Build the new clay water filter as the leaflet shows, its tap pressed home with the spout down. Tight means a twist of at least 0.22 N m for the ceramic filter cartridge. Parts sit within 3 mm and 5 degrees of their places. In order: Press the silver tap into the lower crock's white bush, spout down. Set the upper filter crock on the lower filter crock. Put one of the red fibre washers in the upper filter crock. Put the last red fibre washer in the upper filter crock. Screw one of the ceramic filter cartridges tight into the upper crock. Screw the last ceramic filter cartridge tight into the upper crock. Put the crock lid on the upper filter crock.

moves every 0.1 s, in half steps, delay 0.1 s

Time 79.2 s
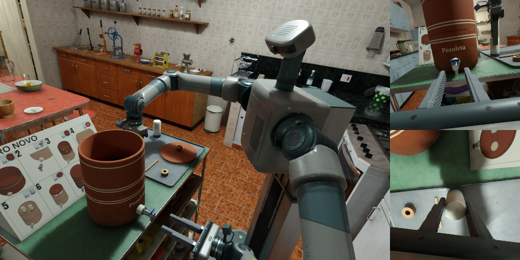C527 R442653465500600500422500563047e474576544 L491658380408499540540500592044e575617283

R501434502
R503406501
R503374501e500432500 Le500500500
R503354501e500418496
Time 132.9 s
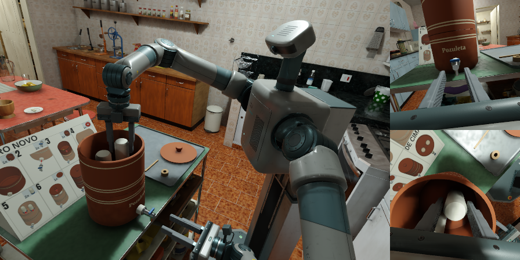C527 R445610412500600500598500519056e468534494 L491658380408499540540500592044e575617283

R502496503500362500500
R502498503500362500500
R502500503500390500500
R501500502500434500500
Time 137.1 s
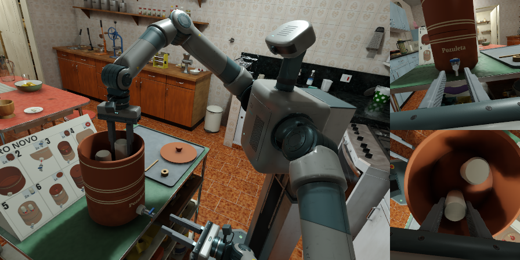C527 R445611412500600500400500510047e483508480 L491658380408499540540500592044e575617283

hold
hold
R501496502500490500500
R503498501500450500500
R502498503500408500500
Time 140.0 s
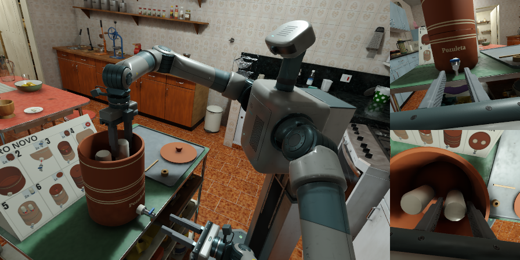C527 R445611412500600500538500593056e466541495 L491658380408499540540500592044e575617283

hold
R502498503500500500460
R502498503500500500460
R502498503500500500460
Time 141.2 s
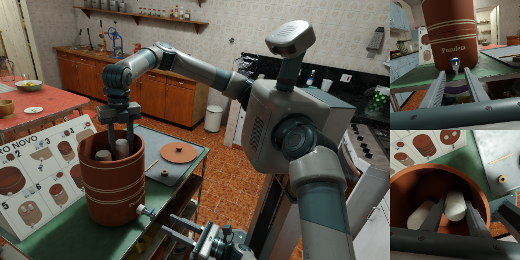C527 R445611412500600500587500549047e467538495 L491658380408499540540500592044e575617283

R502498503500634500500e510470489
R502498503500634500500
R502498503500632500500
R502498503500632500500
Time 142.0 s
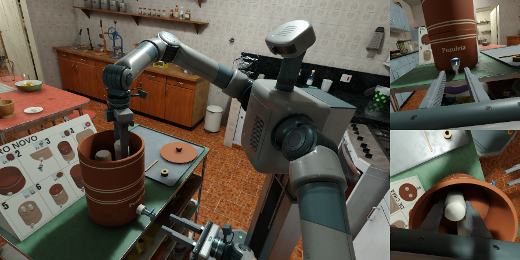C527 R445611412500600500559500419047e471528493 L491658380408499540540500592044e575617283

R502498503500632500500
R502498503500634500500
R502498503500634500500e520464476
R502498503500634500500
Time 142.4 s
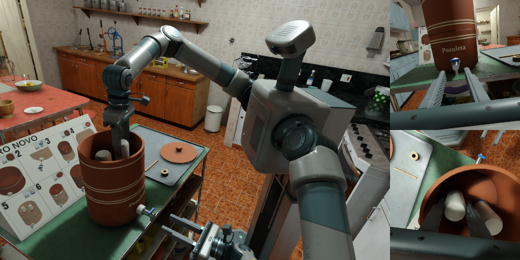C527 R445611412500600500476500403047e473522490 L491658380408499540540500592044e575617283

R502498503500632500500
R502498503500632500500
R502498503500634500500
R502498503500628500500
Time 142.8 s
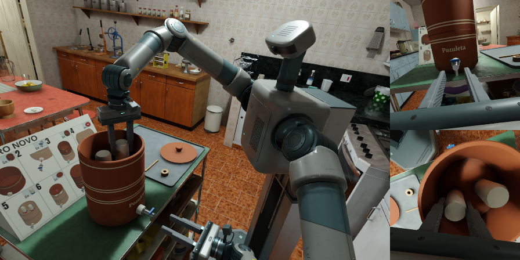C527 R445611412500600500415500447047e477515486 L491658380408499540540500592044e575617283

R502498503500606500500
R502498503500576500500
R502498503500544500500
hold
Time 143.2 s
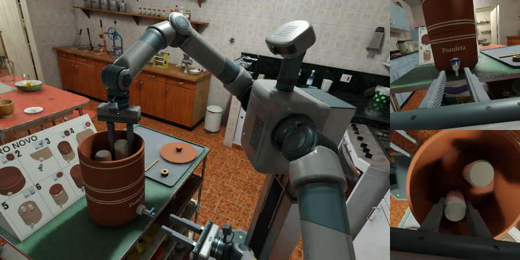C527 R445611412500600500400500503047e481510482 L491658380408499540540500592044e575617283

hold
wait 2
R502498503500504500500
R502498503500506500500
hold
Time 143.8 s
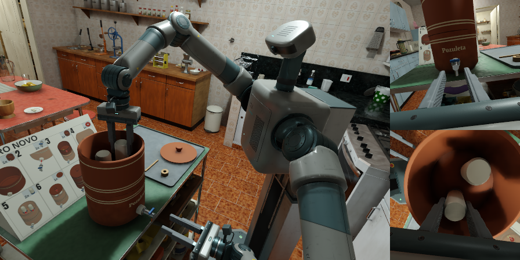C527 R445611412500600500400500508047e482509482 L491658380408499540540500592044e575617283

hold
hold
R502498503500504500517
hold
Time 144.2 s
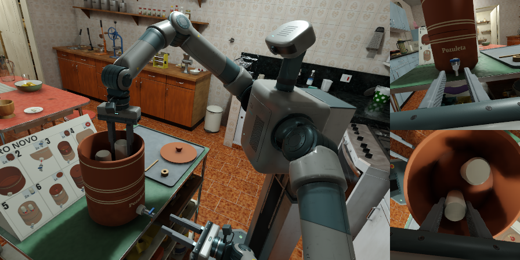C527 R445611412500600500400500509047e482509482 L491658380408499540540500592044e575617283

R502498503500502500500
hold
R503492501
R503468501
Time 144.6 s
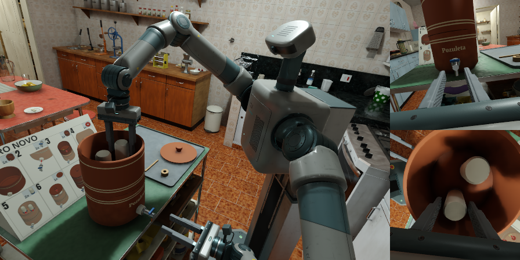C527 R445611413500600500401500510064e482509481 L491658380408499540540500592044e575617283

R502438503
R505408508500498500500
R509392518
R523404540500494500500
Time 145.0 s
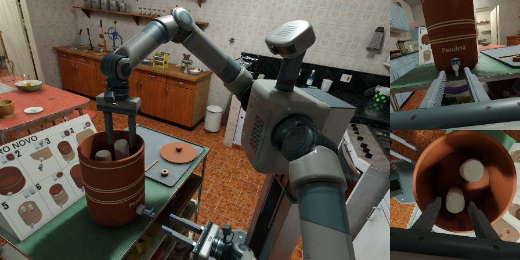C527 R445601413500600500400500510064e484506483 L491658380408499540540500592044e575617283

R533430567500492500500
R548472600500488500500
R559506624500486500500e528466612
R566536636500482500500
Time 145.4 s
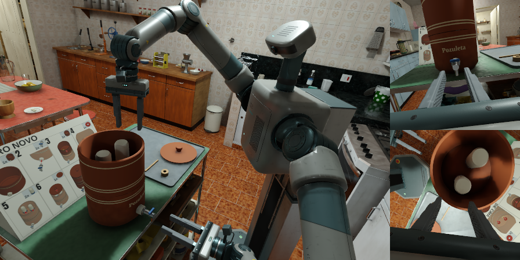C527 R450591424500600500400500505064e489498493 L491658380408499540540500592044e575617283

R570554638500480500497
R570568633499480498500
R567576633501478497500
R565582629502478499500
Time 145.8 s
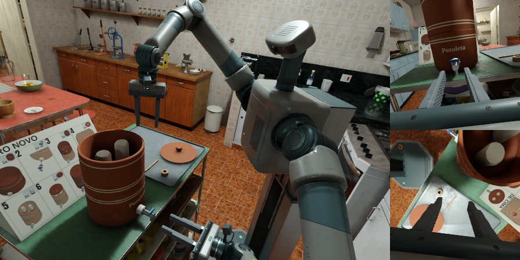C527 R462600447499600500400499493061e494495514 L491658380408499540540500592044e575617283

R565586627502476499500
R564588625502476499500e495568624
R565592622501476497500e483614650
R562596622501478497500e483654669
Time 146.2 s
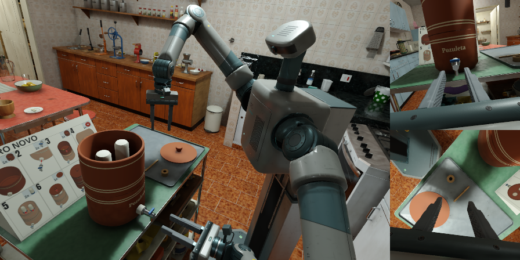C527 R473615468500600500402500479061e496500533 L491658380408499540540500592044e575617283

R558598622500480500500e498678669
R558600619500480500500e517690662
R558602615501482502500e539694653
R555604610501484502500e559680631
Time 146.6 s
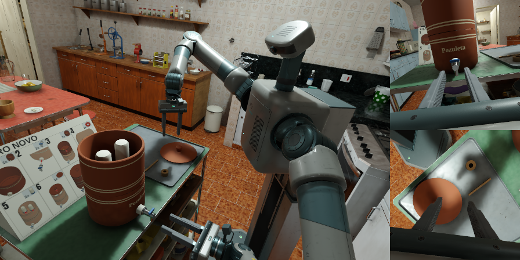C527 R482632488501600500405500467061e495528562 L491658380408499540540500592044e575617283

R549600601503486501500e570654607
R540586579
R530568555502494499500
R516542530500496500500
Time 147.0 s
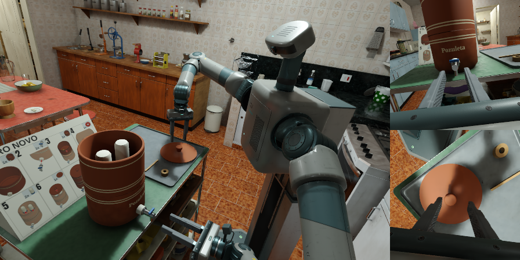C527 R490648504500600500408500460061e506555582 L491658381408499540540500592044e575617283

hold
hold
hold
hold
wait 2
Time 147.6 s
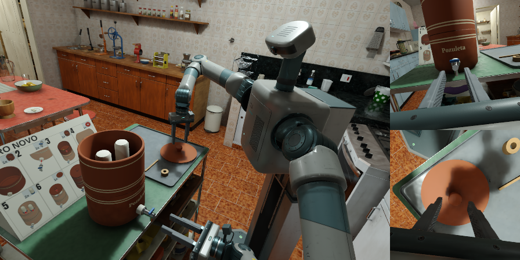C527 R492652506500600500409500459061e510559585 L491658380408499540540500592044e575617283

R502498496
hold
hold
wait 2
R503518501
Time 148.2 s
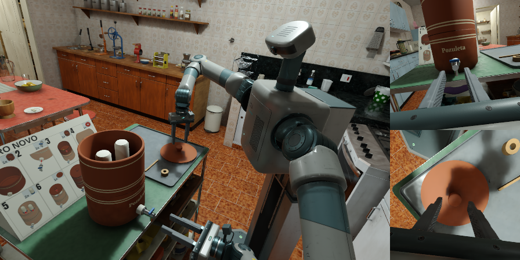C527 R492652506500600500409500459061e509559585 L491658380408499540540500592044e575617283

R503538501501500502500e493532500
R503552501e490544495
R503552501e489540493
R503546501e490524495
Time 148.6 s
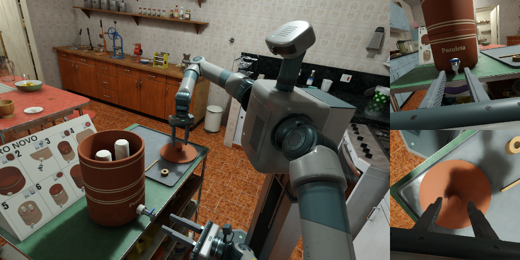C527 R492657506500600500409500459061e508563584 L491658380408499540540500592044e575617283

R502536499e492516498
R502524499
hold
hold
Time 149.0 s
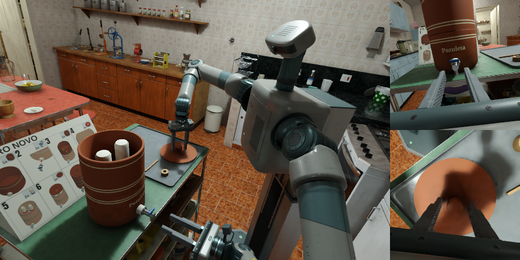C527 R492664505500600500409500459061e507567583 L491658380408499540540500592044e575617283

hold
R503498501500500500460
R503498501500500500460
R503498501500500500460
R503498501500500500463
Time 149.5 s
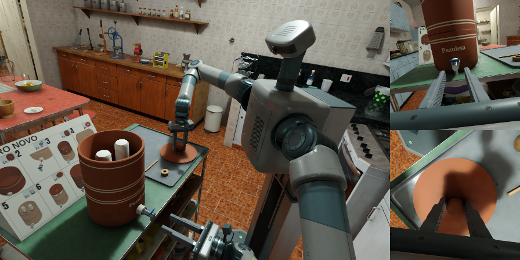C527 R492664505500600501409500459037e507567583 L491658380408499540540500592044e575617283

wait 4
R503484501
R503464501
R500430500
R499400498
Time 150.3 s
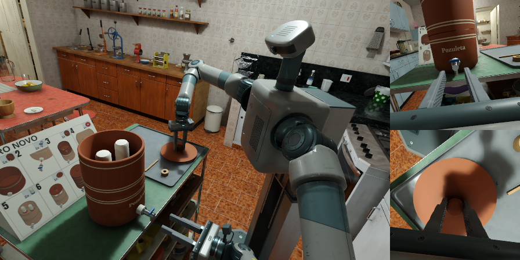C527 R492662506500600501409500459037e507567584 L491658381408499540540500592044e575617283

R501364497e526440515
R501342497e528430515
R502330499e530426510
R500330496e523426502
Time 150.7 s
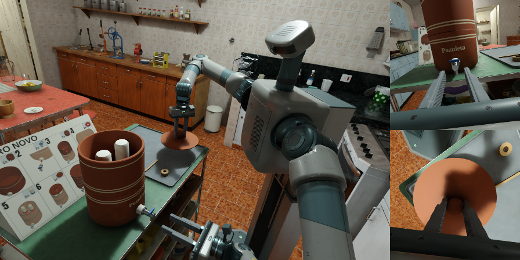C527 R492640506500600500409500459037e511558586 L491658381408499540540500592044e575617283

R493334478e501422487
R482342457e475416464
R468358426e446402432
R454376401e429400413
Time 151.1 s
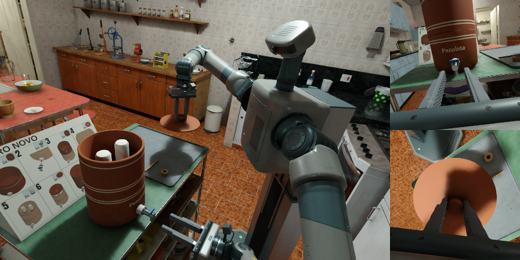C527 R490614502500600500409500459037e513546584 L491658381408499540540500592044e575617283

R443396380e417404389
R439412368e415416379
R436428361e417426368
R437438358e423438362
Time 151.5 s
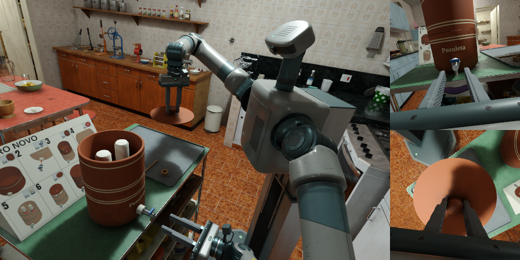C527 R480597482501600501409501459037e500530568 L491658380408499540540500592044e575617283

R436448356e430448358
R435454354e436460356
R432460354e441470353
R431464352e449478350
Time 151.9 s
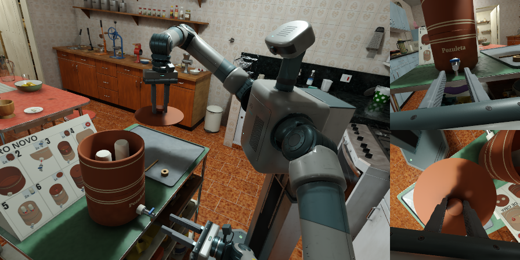C527 R468589458501600501409501459037e487520544 L491658380408499540540500592044e575617283

R430470350e455486349
R431476352e462496345
R429482353e468504343
R430486355e476512341
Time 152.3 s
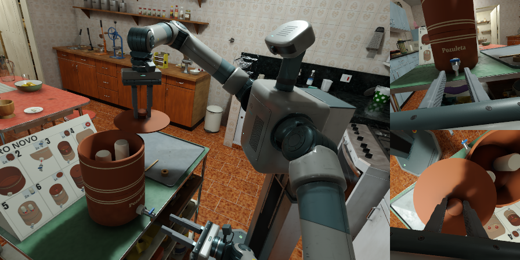C527 R456585433501600501409501459037e478517518 L491658380408499540540500592044e575617283

R432494358e482522344
R437502370e489528351
R450512397e496530380
R464516431
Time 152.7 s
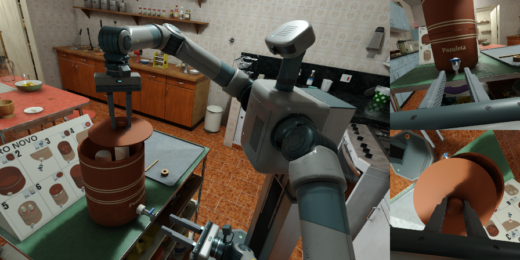C527 R445585409501600501409501459037e474520491 L491658380408499540540500592044e575617283

R480512465
R491502489
hold
hold
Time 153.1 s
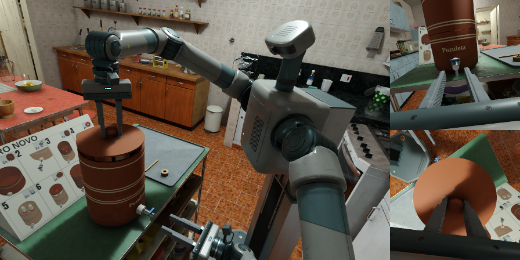C527 R441588402500600501409500459037e474523481 L491658380408499540540500592044e575617283

hold
hold
hold
hold
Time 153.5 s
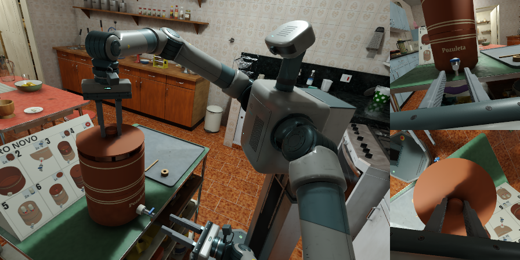C527 R441588402500600501409500459037e474523480 L491658380408499540540500592044e575617283

R503492508
hold
hold
hold
hold
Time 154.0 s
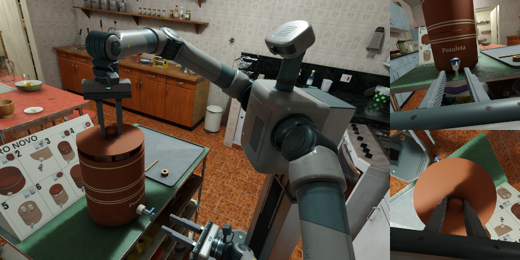C527 R441588402500600501409500459037e474523481 L491658380408499540540500592044e575617283

R503504505
R503512505499500503500
R503518505
R503516505
R502516503
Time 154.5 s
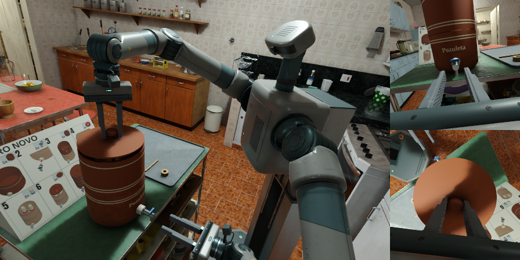C527 R441590403499600501409499459037e473524482 L491658380408499540540500592044e575617283

R502514503
hold
hold
R504498502
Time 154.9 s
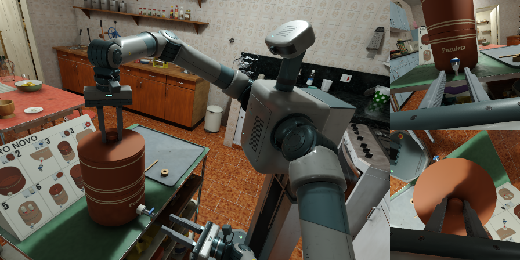C527 R441593403499600501409500459037e473525482 L491658380408499540540500592044e575617283

hold
hold
R502502503500500500525
hold
hold
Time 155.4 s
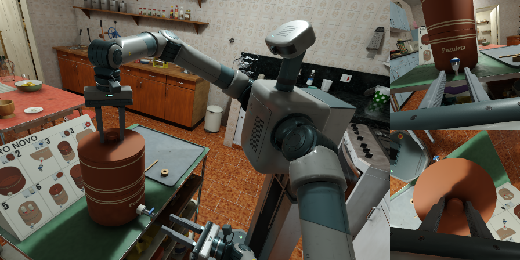C527 R441594403499600501409500459062e473525482 L491658380408499540540500592044e575617283

hold
R502484503
R502454503
R509426506
